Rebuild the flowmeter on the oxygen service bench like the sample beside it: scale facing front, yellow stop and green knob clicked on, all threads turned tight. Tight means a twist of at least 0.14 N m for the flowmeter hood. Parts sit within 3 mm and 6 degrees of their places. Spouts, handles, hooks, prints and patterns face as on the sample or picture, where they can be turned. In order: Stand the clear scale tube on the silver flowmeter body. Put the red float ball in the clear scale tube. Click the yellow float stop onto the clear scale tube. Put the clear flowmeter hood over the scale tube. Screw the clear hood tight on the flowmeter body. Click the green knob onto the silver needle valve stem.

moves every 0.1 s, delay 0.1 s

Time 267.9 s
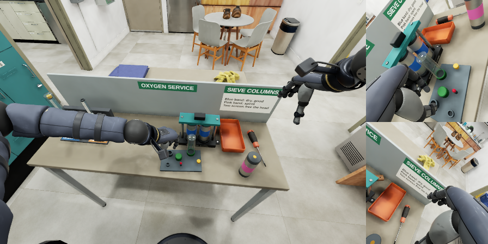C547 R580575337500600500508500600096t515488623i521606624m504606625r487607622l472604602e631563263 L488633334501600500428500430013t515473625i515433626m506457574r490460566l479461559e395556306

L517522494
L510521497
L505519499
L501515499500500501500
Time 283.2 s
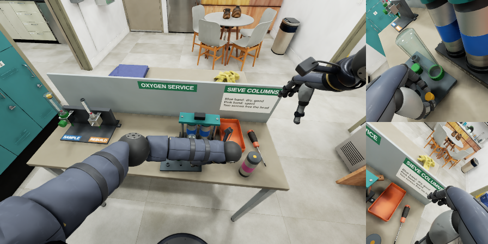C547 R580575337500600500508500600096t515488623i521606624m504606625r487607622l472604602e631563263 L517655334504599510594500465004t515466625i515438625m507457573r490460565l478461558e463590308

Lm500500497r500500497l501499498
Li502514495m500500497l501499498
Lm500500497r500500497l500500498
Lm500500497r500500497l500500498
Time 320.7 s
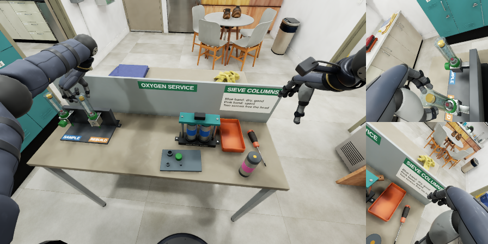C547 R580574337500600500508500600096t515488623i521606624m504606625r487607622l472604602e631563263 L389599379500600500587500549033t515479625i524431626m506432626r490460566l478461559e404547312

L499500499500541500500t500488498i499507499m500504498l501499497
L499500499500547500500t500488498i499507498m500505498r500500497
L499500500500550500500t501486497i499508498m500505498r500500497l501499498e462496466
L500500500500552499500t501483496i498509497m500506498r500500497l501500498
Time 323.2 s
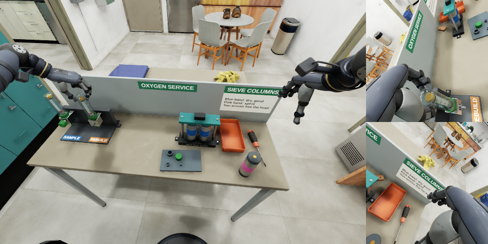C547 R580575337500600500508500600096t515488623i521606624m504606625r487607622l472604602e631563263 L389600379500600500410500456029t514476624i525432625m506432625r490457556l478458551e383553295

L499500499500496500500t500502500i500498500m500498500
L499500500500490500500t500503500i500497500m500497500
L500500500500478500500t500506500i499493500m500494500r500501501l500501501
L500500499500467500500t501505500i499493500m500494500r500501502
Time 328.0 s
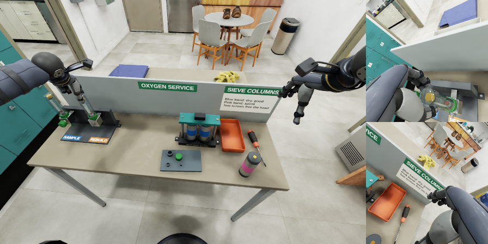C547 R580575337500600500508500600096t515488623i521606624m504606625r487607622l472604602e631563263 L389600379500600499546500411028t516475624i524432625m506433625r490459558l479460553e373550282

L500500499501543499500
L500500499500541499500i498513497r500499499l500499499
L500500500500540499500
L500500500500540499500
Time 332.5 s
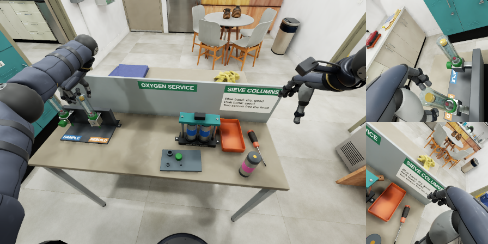C547 R580575337500600500508500600096t515488623i521606624m504606625r487607622l472604602e631563263 L389600379500600500583500556044t515482624i524424625m506423625r490460566l479461559e406553313

L500500500500501500500t500495500i500504500m500504500
Lt500496500i500504500m500504500
L500500500500501500500t500496500i500504500m500505500
L499500500500501500500t500501500i500504500
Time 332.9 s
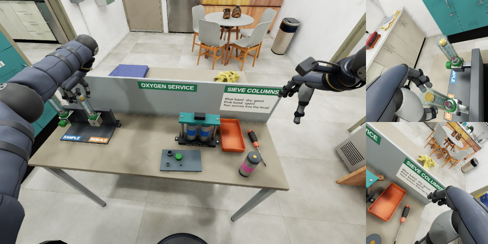C547 R580574337500600500508500600096t515488623i521606624m504606625r487607622l472604602e631563263 L389600379500600500583500555034t515478624i524428625m506429625r490460566l479461559e406553313

L499500500500503500500i500504500m500499500
L500500500500506500500t501494499i499501500m500502499
L500500500500518500500t501484497i499503499m500505498r500499498l500500498e479496489
L500500500500531500500t501483496i499506498m500507497r500500497
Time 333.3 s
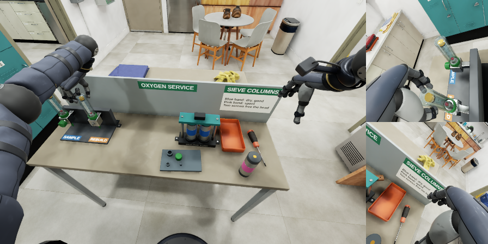C547 R580574337500600500508500600096t515488623i521606624m504606625r487607622l472604602e631563263 L389600379500600500586500551032t515478624i524431625m506430625r490460566l479461559e405553312

L499500499500541499500m500508498l501500497
L499500499500548499500t500485496i499508498m500509497r500500497
L499500500500551500500t500484495r500500497l501499498
L499500500500551500500t500481495i499509498m500509497l500500498e465496465
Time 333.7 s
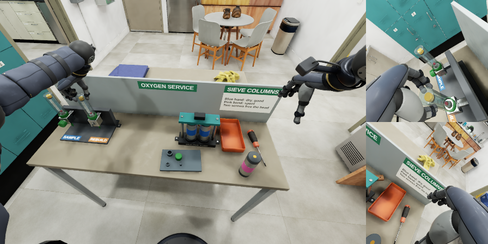C547 R580574337500600500508500600096t515488623i521606624m504606625r487607622l472604602e631563263 L389600379500600500600500496029t516475624i524431625m506431625r490460563l479460557e389552301

L500500500500551500500t500480494m500509497r500500497l500500498
L500500500500551499500l500500498
L499500500500552499500r500499497l500499498
L499500500501551499500
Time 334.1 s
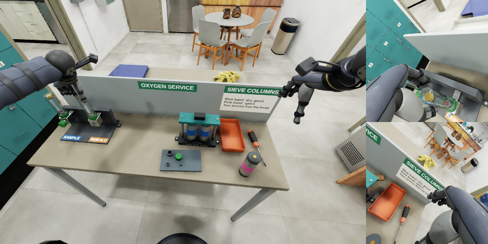C547 R580575337500600500508500600096t515488623i521606624m504606625r487607622l472604602e631563263 L389600379500600499570499428028t516475624i524432625m506431625r490460560l479460554e376551286

L500500500501547499500t500481495m500510497r500499498l500499498
L499500500500543499500
L499500501500541500500e498499497
L500500501500540500500r500499499l500499499
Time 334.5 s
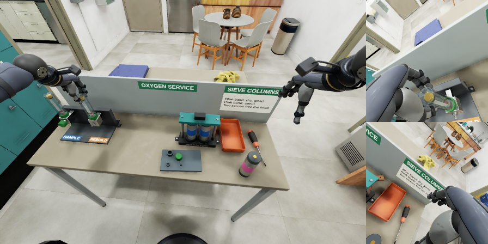C547 R580575337500600500508500600096t515488623i521606624m504606625r487607622l472604602e631563263 L389600379500600499506499400028t515475624i524431625m506431625r490459557l478459552e370552277

L500500500500540499500
L500500500500542499500
L500500501500544500500r499498499
L500500501500543500500
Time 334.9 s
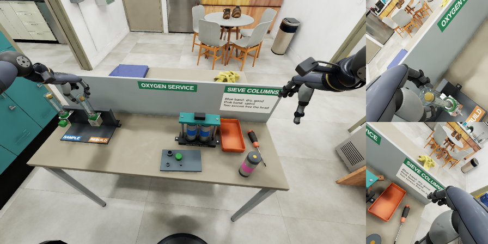C547 R580575337500600500508500600096t515488623i521606624m504606625r487607622l472604602e631563263 L389600379500600499448499414028t515475624i524432625m506431625r490458556l478458551e373553281

L500500500500539500500
L500500500501528500500
L500500500500513500500
hold
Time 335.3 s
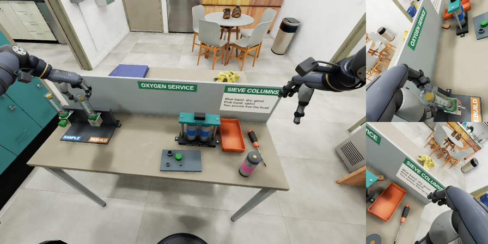C547 R580575337500600500508500600096t515488623i521606624m504606625r487607622l472604602e631563263 L389601379500600500411501454028t515475624i524432625m506432625r490457556l478458551e383555294

hold
Lt500481495
L500499500500499500500t500491498i499504499m500505498
Lt500501500i500499500m500499500
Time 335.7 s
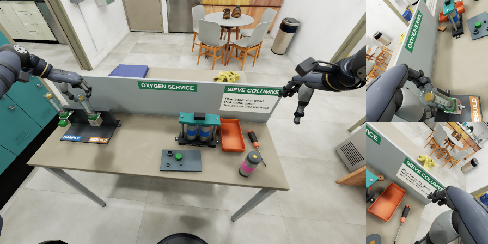C547 R580575337500600500508500600096t515488623i521606624m504606625r487607622l472604602e631563263 L389601379500600500410500456028t515475624i524432625m506432625r490457556l478458551e384555296

L500500500500497500500t500502500i500498500m500498500
L500500500500493500500t500502500i500497500m500497500
L500500500500481501500t500503500i500496500m500496500e481496478
L500500500500470501500t500505500i500495500m500494500r500502502l500501502
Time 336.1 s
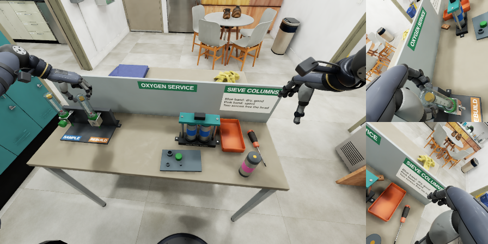C547 R580575337500600500508500600096t515488623i521606624m504606625r487607622l472604602e631563263 L389600379500600500414500448034t515478624i524429625m506429625r490457556l478458551e382555294

L500500498500462500500t500505500r500501504l500501503
L500499499501459500500t500503500i500497500r500502507l501502506
L500499499501458499500l501501503
L501500500501459499500r500500504l501502504
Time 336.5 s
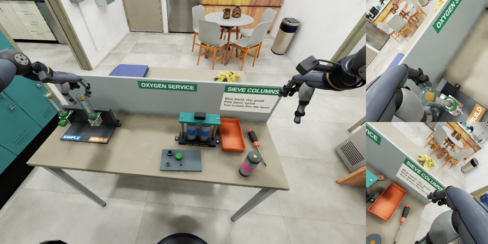C547 R581574337500600500508500600096t515488623i521606624m504606625r487607622l472604602e631563264 L389600379499600500455499411044t515483624i524425625m507424625r490459561l478460555e373553281

L501500501500460500500r500500502l501501503
L501500501500459500500r500500502
L500500500500457500500r500500502
L500500500500454500500r500500502l500500501
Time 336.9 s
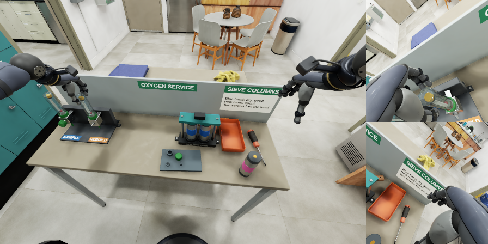C547 R580574337500600500508500600096t515488623i521606624m504606625r487607622l472604602e631563263 L389600379500600500515500401044t515483624i524424625m507424625r490459564l479461559e370551277

L500499501500451500500
L500499501500449500500r500501501
L500500501500448500500
L500501500499448500500
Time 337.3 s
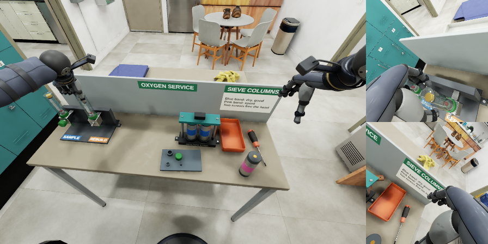C547 R580574337500600500508500600096t515488623i521606624m504606625r487607622l472604602e631563263 L389600379501600501577500436044t515483624i524424625m507424625r490460566l478461559e375551286

L500501500499448500500e535498540
L500500500499447500500
L500499499499448501500
L501500499499452500500
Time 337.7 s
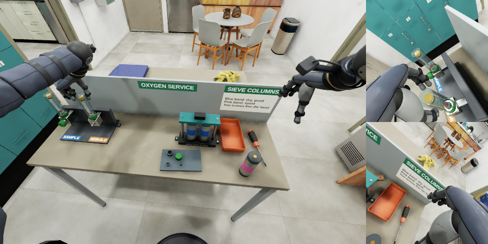C547 R580574337500600500508500600096t515488623i521606624m504606625r487607622l472604602e631563263 L389600379500600501600500508044t515483624i524424625m507424625r490460566l478461559e389551301

L501501499499458500500
L501501499499472500500
L500500499500488500500
L499499499500498500500
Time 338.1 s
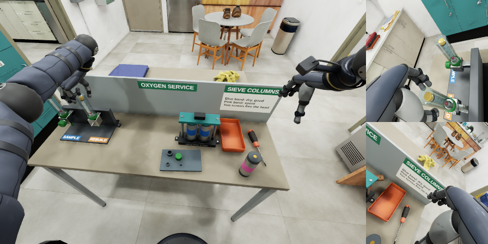C547 R580574337500600500508500600096t515488623i521606624m504606625r487607622l472604602e630563263 L389600379500600500583500556044t515483624i524424625m507424625r490460566l478461559e406552312

hold
Lt500499500m500501500
Lt500495500i499504500m500505500
L500501500
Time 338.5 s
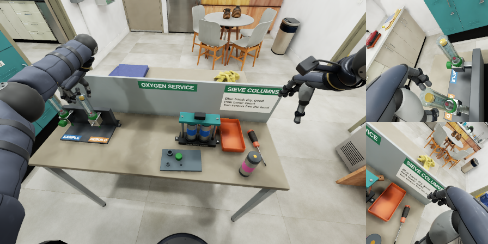C547 R580574337500600500508500600096t515488623i521606624m504606625r487607622l472604602e631563263 L389600379500600500583500556043t515483624i524424625m506424625r490460566l478461559e407552313

Lt500495500i500504500m500505500
L500500499500501500500t500496500i500504500m500505500
Lt500496500m500505500
L500500499500501500500t500501500i500504500m500505500
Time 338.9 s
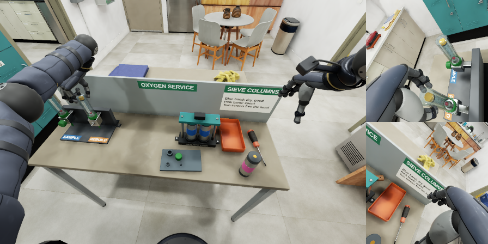C547 R580574337500600500508500600096t515488623i521606624m504606625r487607622l472604602e631563263 L389600379500600500583500556033t515478624i524429625m506430625r490460566l478461559e406553313

L500500500500502500500i500504501m500499500
L500500500500504500500i500501501
L500500500500513500500t500489498i500501499m500504498r500500499l500500499
L500501500500526500500t501482496i499506498m499509497r500500497l501500497e472496485
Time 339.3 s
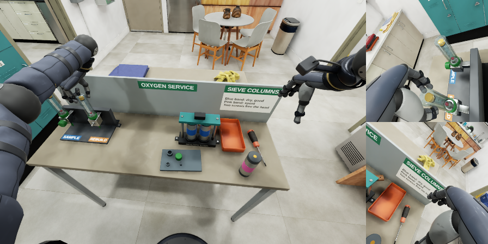C547 R580574337500600500508500600096t515488623i521606624m504606625r487607622l472604602e631563263 L389600379500600500586500551033t515479624i524431626m507430625r490460566l478461559e405553312

L499500500500537500500t500487497i499505498m500507498
L499500499500545499500t500487497i499506499m500508498r500500497
L499500499500550499500t500486497r500500497l501499497
L499500500500552500500t500484496i499507498m500509497
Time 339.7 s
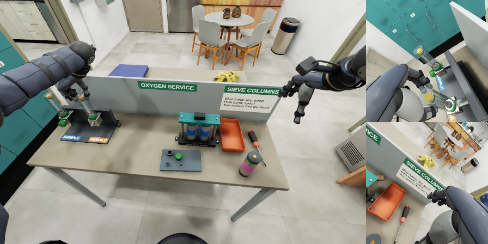C547 R580574337500600500508500600096t515488623i521606624m504606625r487607622l472604602e631563263 L389600379500600500600500495029t516476624i524431625m506432625r490460563l479461557e391552303

L500500500500552500500t500481495i499508498r500500497
L500500500500551499500t500479494i499509497m499510496r500499497l500500498e471497464
L500500500500551499500i499509498l500500498
L500500499501551499500r500499497l500500498
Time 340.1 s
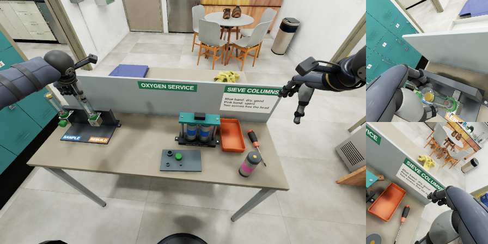C547 R580575337500600500508500600096t515488623i521606624m504606625r487607622l472604602e631563263 L389601379500600499568499427028t516475624i524432625m506432625r490460559l479460553e377552287

L500500499501549499500l500499498
L500500500500545499500
L499500500500542500500t499482495i499510497m500511496r500499499
L500500500501540499500
